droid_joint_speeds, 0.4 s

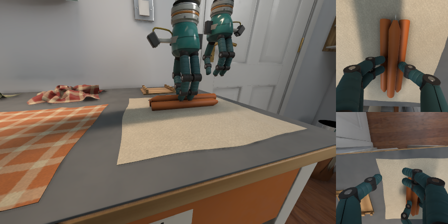R joints 110 73 -63 93 96 -99 -136, 559 -256 268, 1 0 -100, -100 -5 -1, 40, tips 0 -29 145, 12 28 146, -12 28 146. L joints 119 20 -66 78 -94 98 87, 475 -121 215, 0 -1 -100, 100 5 0, 26, tips 0 22 146, 12 -22 146, -12 -22 146. Torso joints 336. Base. Head -12 20. Camera 180 -19 275, 92 -20 -34, -21 -98 0

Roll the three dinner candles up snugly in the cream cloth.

[0.00, 0.00, 0.00, 0.00, 0.00, 0.00, 0.00, 0.76, 0.000, 0.005, 0.000, 0.000, -0.006, 0.000, 0.000, -0.005, 0.000, 0.06, 0.01, 0.04, -0.02, 0.05, 0.05, 0.00, 0.79, 0.000, 0.000, 0.000, 0.000, 0.000, 0.000, 0.000, 0.000, 0.000, 0.000, 0.000, 0.000, 0.000, 0.00, 0.00]
